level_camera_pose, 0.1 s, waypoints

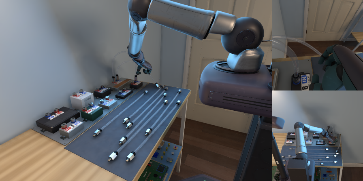R 33 356 1079, -21 91 34, 86 1 51, 16, tips 17 25 107, 17 69 108, 6 43 74, -10 40 66, -22 39 59. Base. Camera 451, -1 40 91, 100 3 0
R508589520479591534586501551016t500500500i500500500m500500500r500500500l500500500 B500500500

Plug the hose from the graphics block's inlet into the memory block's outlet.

R518590518488599511582504558016l501500500
